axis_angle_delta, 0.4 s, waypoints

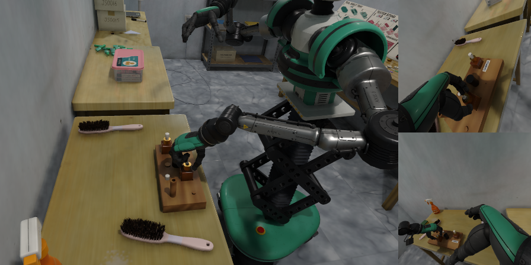R 426 -27 359, -1 78 -62, 100 6 6, 96, tips 15 -12 123, 21 106 124, 4 106 125, -13 107 122, -28 104 102. L 486 298 80, -1 1 -100, -86 51 1, 29, tips 15 -25 124, 24 -69 125, 7 -69 125, -10 -40 65, -22 -40 59. Camera 574 903 614, -15 -81 -56, -99 11 10

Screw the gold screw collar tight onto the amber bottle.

right position: 0.0 0.0 0.0
left position: 0.0 -0.1 -0.1; rotation: 0.00 -0.01 1.00 45.0; gripper: 2.8; thumb: 0.0 -0.1 0.0; index: 0.0 0.1 0.0; middle: 0.0 0.1 0.0; ring: 0.0 0.0 0.0; little: 0.1 0.1 0.0
